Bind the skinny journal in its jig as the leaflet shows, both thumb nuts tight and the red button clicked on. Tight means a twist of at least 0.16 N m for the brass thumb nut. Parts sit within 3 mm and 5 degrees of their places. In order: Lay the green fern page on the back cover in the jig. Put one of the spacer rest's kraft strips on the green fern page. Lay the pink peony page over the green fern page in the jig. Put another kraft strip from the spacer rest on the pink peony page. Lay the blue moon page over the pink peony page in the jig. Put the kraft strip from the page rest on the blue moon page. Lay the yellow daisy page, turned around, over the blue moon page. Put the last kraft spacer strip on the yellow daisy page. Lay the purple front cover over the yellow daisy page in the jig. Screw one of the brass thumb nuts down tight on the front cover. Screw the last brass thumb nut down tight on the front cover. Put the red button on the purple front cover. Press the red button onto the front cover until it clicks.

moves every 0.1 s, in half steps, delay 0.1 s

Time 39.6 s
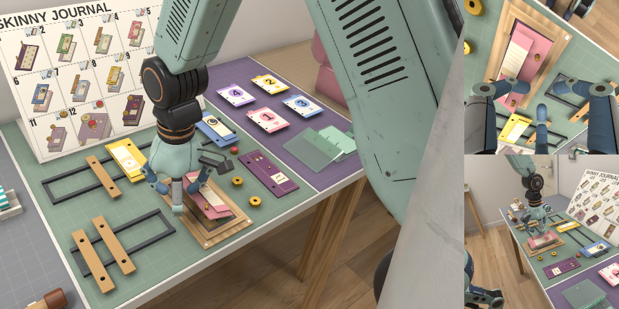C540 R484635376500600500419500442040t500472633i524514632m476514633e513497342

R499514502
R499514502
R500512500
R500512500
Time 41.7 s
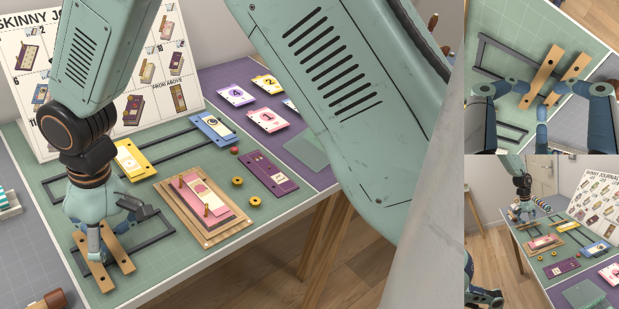C540 R455639355500600500419500442040t500472633i524514632m476514633e496503333

hold
R505512503500498500500
R510522503
R506524501
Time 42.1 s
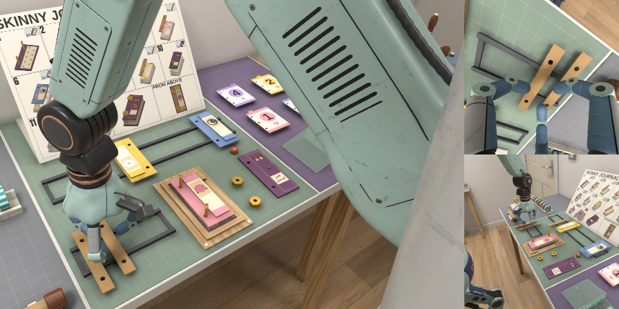C540 R455640355500600500419500441040t500472633i524514632m476514633e496503334

R502520501
R500512500
hold
hold
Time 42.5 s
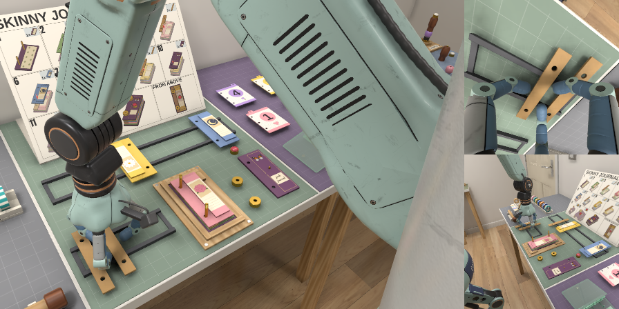C540 R456644355500600500419500441039t500472633i524514632m476514632e494506335

Rt500507500i495497501m505497501
Rt500502499i499500500m501499500
Rt500504498i496498498m504498498
Rt500503498i496497497m504498497
Rm504498498
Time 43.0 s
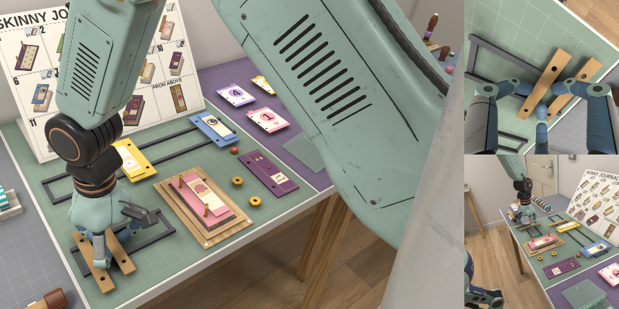C540 R456644355500600500419500441033t500476632i521513632m479512632e494506335

Ri497498499
Rt500502500
Rm501498500
hold
Rt500503499i498498500m502498500
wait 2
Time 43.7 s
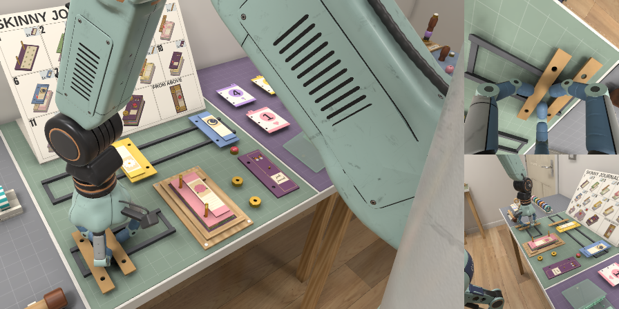C540 R456644355500600500419500441025t500479632i517511631m483511631e494506335

Rt500504499m502497499
hold
R499494502
R501486503
R503470502
R510454506
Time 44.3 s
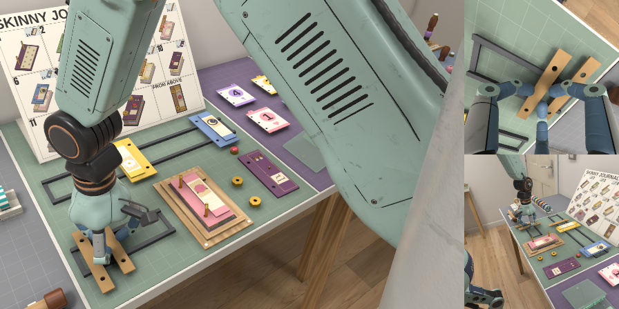C540 R456643356500600500419500441025t500479632i517511631m483511631e495505335

R526440519
R543438533
R561456546
R574478553
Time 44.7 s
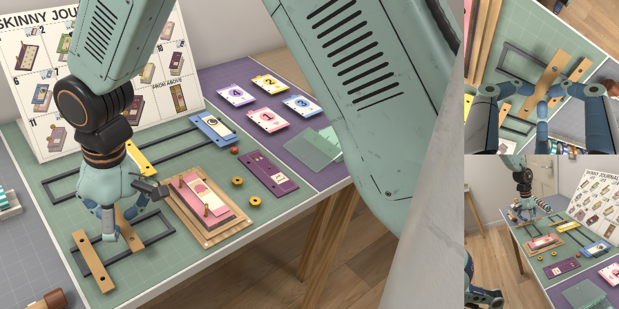C540 R462631360500600500419500441025t500479632i517511631m483511631e504497333

R578492557
R576500556
R573504554
R563508547
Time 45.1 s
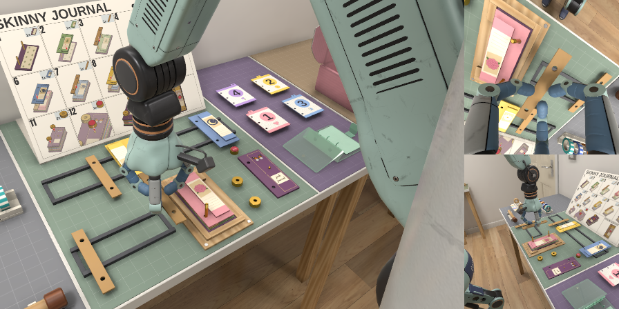C540 R478628372500600500419500441025t500479632i517511631m483511631e513493337

R547508535
R532506525
R518504513
hold
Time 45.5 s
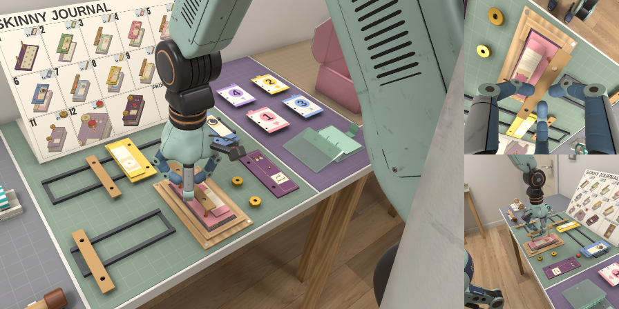C540 R489630380500600500419500441025t500479632i517511631m483511631e517494342

hold
hold
R497504498
R497508498
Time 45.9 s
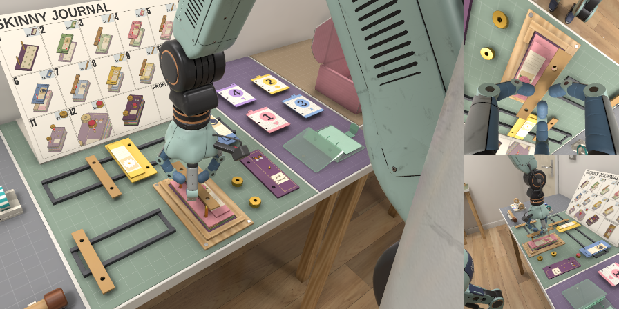C540 R490630380500600500419500441025t500479632i517511631m483511631e518494342

R497510498
R498510499
R500508500
R500508500
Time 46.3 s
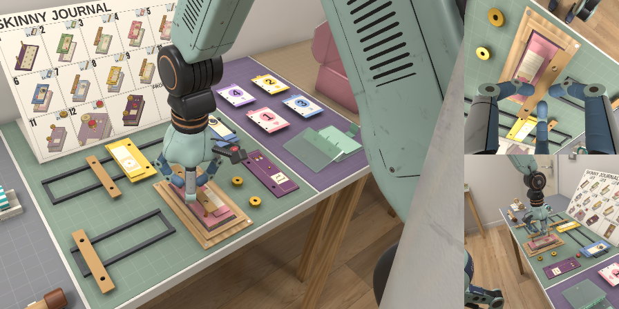C540 R489632380500600500419500441025t500479632i517511631m483511631e516495343

R500510500
R500510500
hold
hold
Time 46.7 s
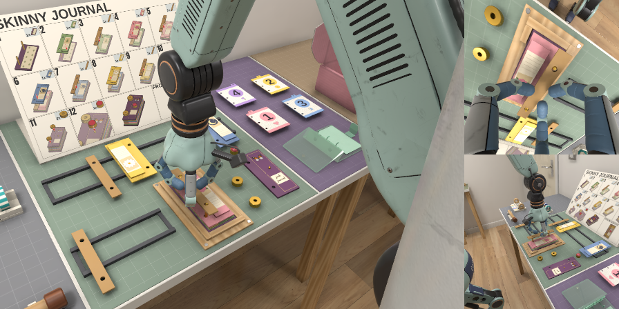C540 R489634380500600500419500441024t500479632i517511631m484511631e516496344

hold
R500512500
R500524500
R500528500
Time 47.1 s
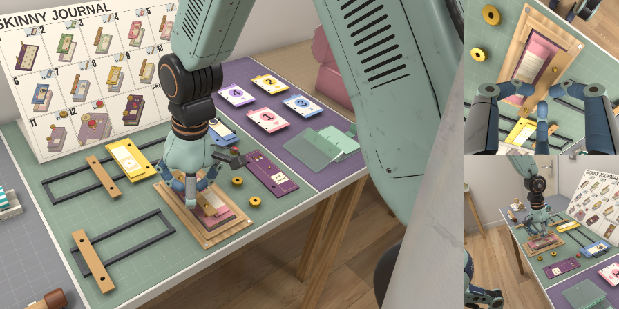C540 R489636380500600500419500441024t500479632i516511631m484511631e515497344

R500524500t500502499m501499500
R500514500t500501500i500499500
Rt500499500i501501500m499501500
Rt500496500i503502500m497502500
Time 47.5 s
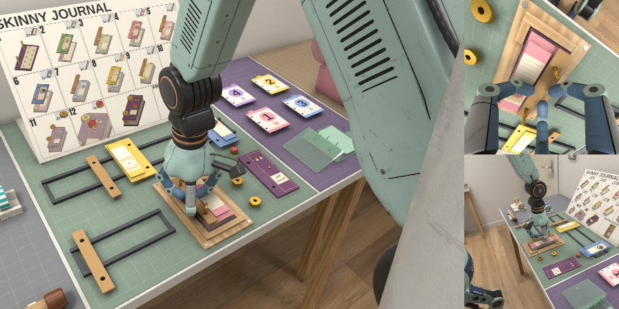C540 R489640380500600500419500441024t500479633i516511631m484511631e513500347

Rt500494500i505503500m495503500
Rt500491500i508504501m491504501
Rt500493500i508503501m492503501
Rt500494500m494502501
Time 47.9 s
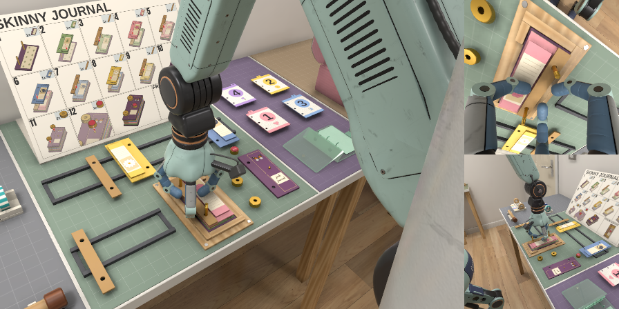C540 R489640380500600500419500441037t500472632i522514632m478514631e513500347

hold
Rt500499501
Rt500501500
hold
Rt500501500
R500496500t500498502i505503505m495503505
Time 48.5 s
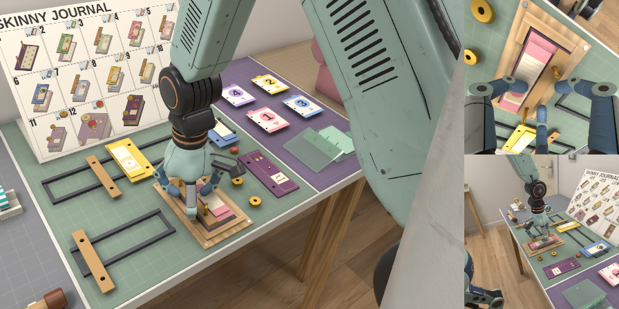C540 R489640380500600500419500441045t500469632i526515632m474515632e513500347

R500478500t500495505
R499456502i505503506m494503506
R501430510t500487511i513508511m486508511
R503420527t500481510i517510510m483510510
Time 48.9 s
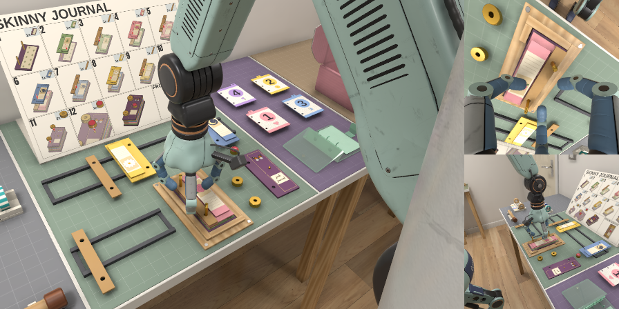C540 R489633380500600500419500441057t500464637i532518638m468518638e515497344

R507446561498500499500
R512480594
R513500608i502501500m498501500
R512504610t500498500
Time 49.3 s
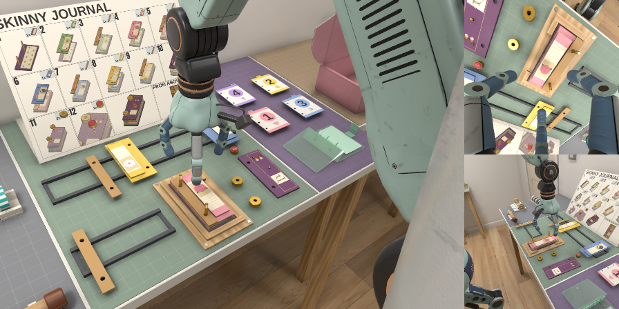C540 R491623395500600499419500441093t500446647i547527647m453527647e520495344

R515508609
R514514606
R512524605
R513534604
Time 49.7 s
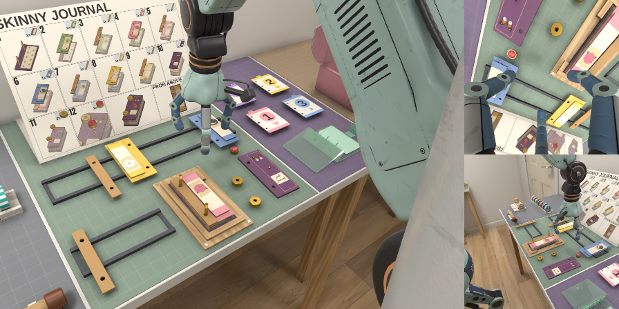C540 R494626419500600499419499441094t500445647i547527647m453527647e520505357

R511540598
R511542591
R509534569
R504524546
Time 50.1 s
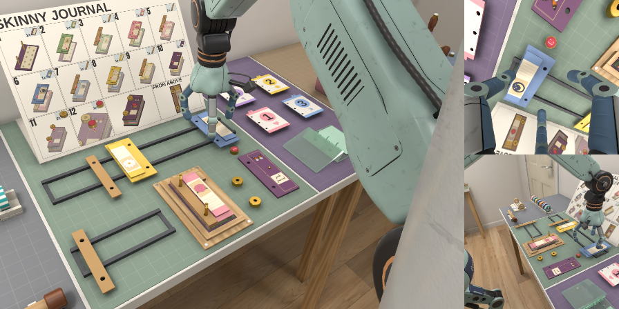C540 R496634439500600498420499441094t500445647i547527647m453527647e521522370

R501512523
hold
hold
hold
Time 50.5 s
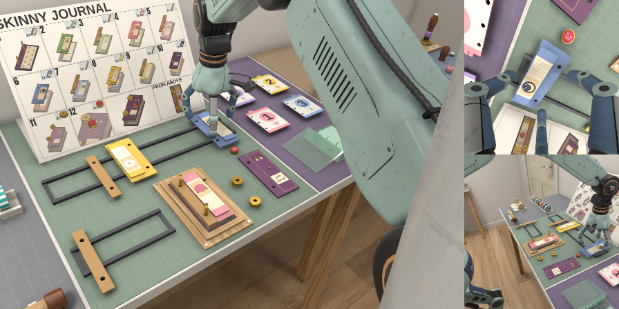C540 R496636444500600499419500441094t500445647i547527647m453527647e521529374

R497514496504500497500t500503500i497498500m503498500
R496528495506500494500t500506500i492495500m508495500
R495532497505500496500t500502500i497498500m503498500
R498528499i501501500m499501500
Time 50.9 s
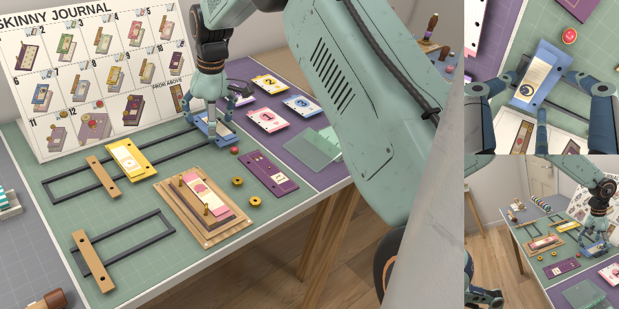C540 R496640443503600502420503441085t500449647i543525647m457525647e520530373

R500516500
Ri503502500
Rt500505500i496497500m504497500
Rt500505500
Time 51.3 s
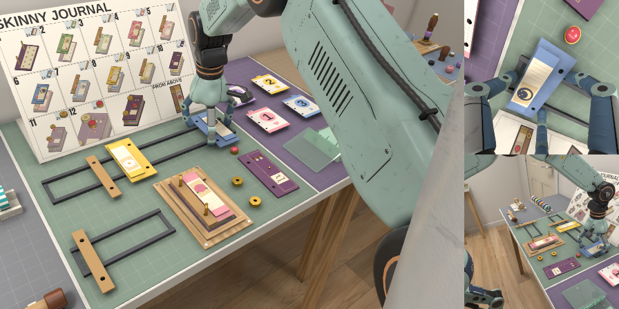C540 R496642443503600502420503441086t500448647i544525646m456526647e520531374

Rt500505500
Rt500505500i499500500
Rt500500499m505498500
Rt500501500m501500500
Rt500504500i493497500m506496500
Rt500507499i491495499m508495499
Rt500506499
Rt500506499i491495499m509495499
